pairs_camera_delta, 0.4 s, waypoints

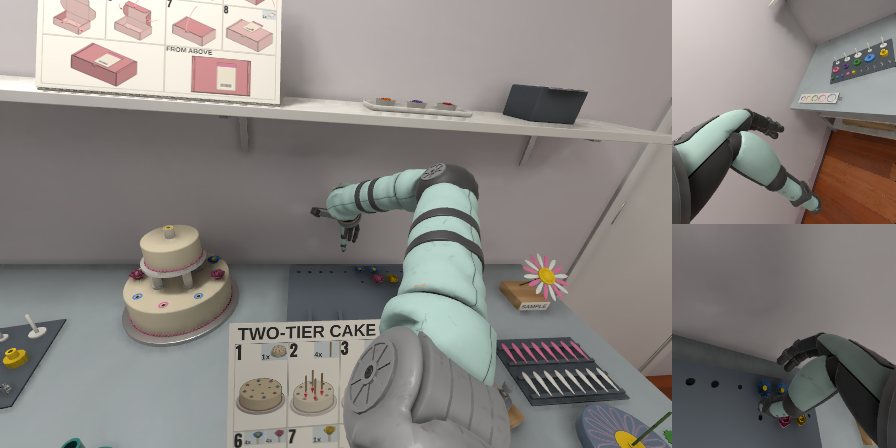R 36 57 850, -9 87 48, 44 -40 81, 47, tips 13 10 105, 20 68 105, 5 69 105. L -494 194 -205, -8 87 48, 91 26 -32, 81, tips 13 10 103, 18 -89 104, 3 -90 105. Base. Head -66 27. Camera 616, 8 -87 -48

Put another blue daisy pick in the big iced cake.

R: position x=+84 y=+7 z=+35 rotation rx=-0.6 ry=+9.2 rz=+4.9 grip=+1 thumb thumb_x=+0 thumb_y=+0 thumb_z=+0 middle middle_x=+0 middle_y=+0 middle_z=+0 | L: position x=+0 y=+0 z=+0 | base forward=+0 left=+0 turn_left=+0.0 | head pan=+0.1 tilt=+0.0
